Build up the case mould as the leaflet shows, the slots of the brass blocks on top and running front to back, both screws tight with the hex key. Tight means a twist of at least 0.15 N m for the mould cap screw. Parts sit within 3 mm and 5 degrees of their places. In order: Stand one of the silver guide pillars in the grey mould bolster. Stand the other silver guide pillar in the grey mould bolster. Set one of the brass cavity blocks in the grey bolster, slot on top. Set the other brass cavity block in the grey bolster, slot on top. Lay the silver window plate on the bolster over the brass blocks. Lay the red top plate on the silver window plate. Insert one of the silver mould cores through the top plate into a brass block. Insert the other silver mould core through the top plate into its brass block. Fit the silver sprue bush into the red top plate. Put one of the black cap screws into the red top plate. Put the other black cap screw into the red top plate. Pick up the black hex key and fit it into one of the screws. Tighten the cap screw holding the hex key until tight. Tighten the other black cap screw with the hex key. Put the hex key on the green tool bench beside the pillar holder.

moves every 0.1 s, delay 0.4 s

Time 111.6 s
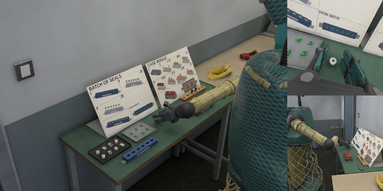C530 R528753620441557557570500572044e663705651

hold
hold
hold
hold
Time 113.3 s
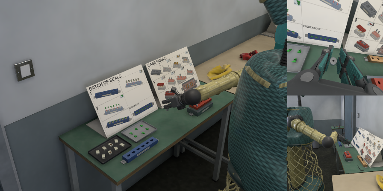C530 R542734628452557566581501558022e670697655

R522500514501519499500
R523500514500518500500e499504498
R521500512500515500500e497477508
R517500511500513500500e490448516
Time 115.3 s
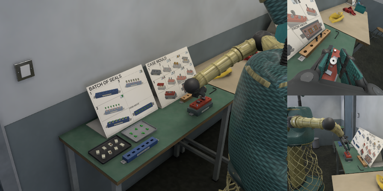C530 R594736661540557572587501451022e672653663

R500501500
R500503500
R501505499
R501505499
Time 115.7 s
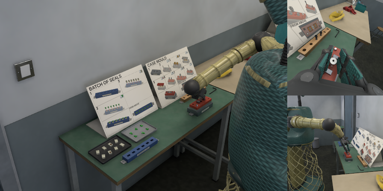C530 R595737661540558572587501451022e672654663

R501505499
R500506500
R500506500
R500506500
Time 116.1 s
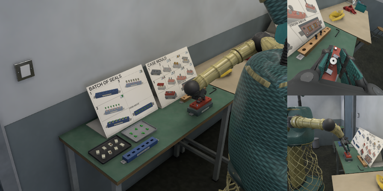C530 R595739661540557572587501451022e672655663

R499505499
R500504500
R500502500
Re472455496
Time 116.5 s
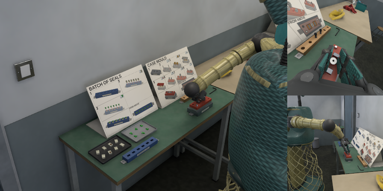C530 R595741661540557572587501451022e671656663

hold
Re472455496
Re472455496
Re472455496
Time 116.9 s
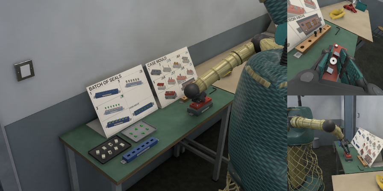C530 R595743661540557572587501451022e671657663

R500500500500500500512
R500499500e497493500
Re496491500
R499498499
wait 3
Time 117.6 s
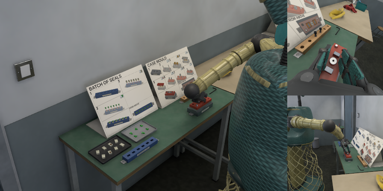C530 R595743661540557572587501451034e671656663

hold
hold
R500493500
R500486501
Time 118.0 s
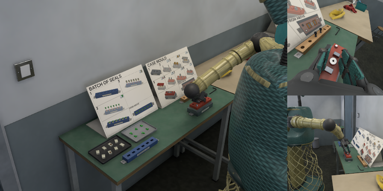C530 R595743660540557572587501451034e670655663

R500484504500497500500e487453497
R500486509500493500500e488443496
R499489516501489500500e502461497
R501496521500485500500e519480500
R502498526500483500500e523483500
